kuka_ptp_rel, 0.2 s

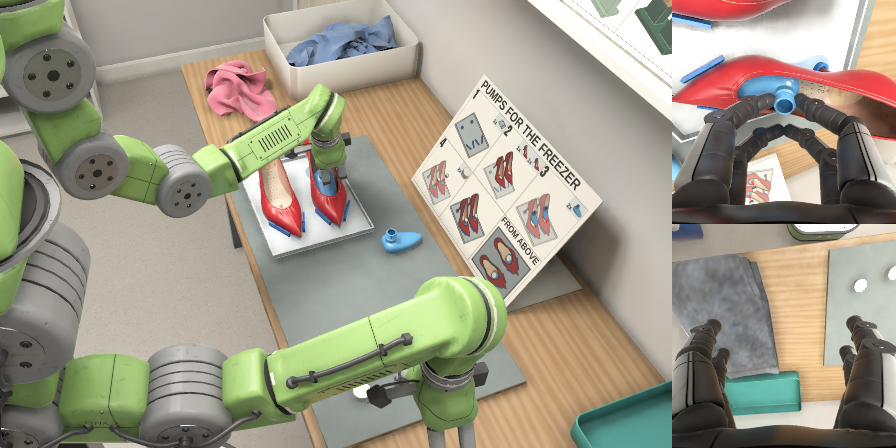R joints 8 -19 82 53 110 159 12, 480 -254 255, 0 0 -100, 0 100 0, 126, tips 18 -74 147, 18 74 147, -18 74 147, -18 -74 147. L joints 22 4 30 65 135 98 35, 531 454 94, 16 35 -92, 2 93 36, 16, tips 19 17 147, 18 -16 147, -18 -6 143, -18 7 144. Torso joints 819. Base. Camera 262 -594 1041, 18 67 -72, 97 -26 0

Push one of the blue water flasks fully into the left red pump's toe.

L: PTP_REL {A1 2.39, A2 2.16, A3 -0.49, A4 -2.28, A5 4.98, A6 2.03, A7 -2.87}
L: GRIP(1.9)
L: SET_thumb({thumb_x -1.0, thumb_y 0.6, thumb_z 0.0})
